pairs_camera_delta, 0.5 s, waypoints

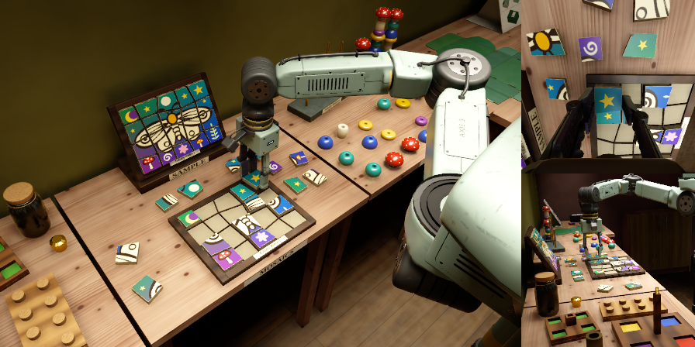R -11 2 986, -3 73 69, 64 54 -55, 43. Base. Camera 1418, 3 -73 -69

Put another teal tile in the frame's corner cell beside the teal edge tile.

position x=-1 y=+11 z=+10 rotation rx=+0.0 ry=-0.1 rz=+0.0 grip=-5 | base forward=+0 left=+0 turn_left=+0.0
